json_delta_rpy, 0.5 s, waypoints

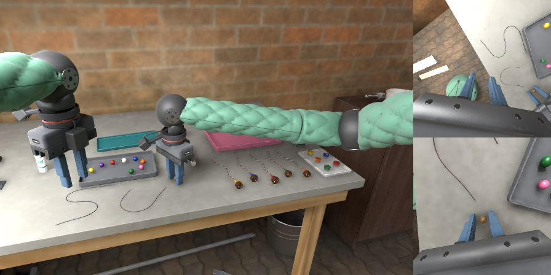R 748 -308 13, 1 0 -100, 98 -18 1, 28. L 784 -42 148, 0 0 -100, 16 -99 0, 30. Camera 282 193 480, 52 -73 -44, -81 -58 1

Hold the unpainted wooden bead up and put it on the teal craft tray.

{"right": {"position": {"x": 0.7, "y": -2.6, "z": 0.4}, "rotation": {"roll": 0.1, "pitch": 0.0, "yaw": -0.5}, "grip": 0.00}, "left": {"position": {"x": -0.3, "y": -0.5, "z": 0.2}}}
